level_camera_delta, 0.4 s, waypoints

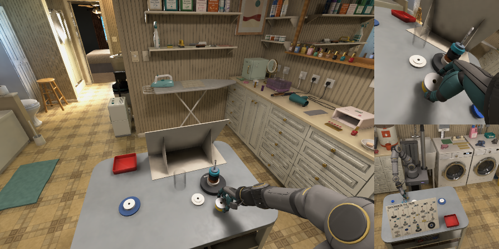R 142 638 425, -33 94 -8, -24 0 97, 27, tips 12 12 105, 13 66 105, 5 37 56. Base. Camera 1537, 0 51 86, 100 0 0

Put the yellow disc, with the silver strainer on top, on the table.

R500524499500500500485t500506500i500495500m500500500
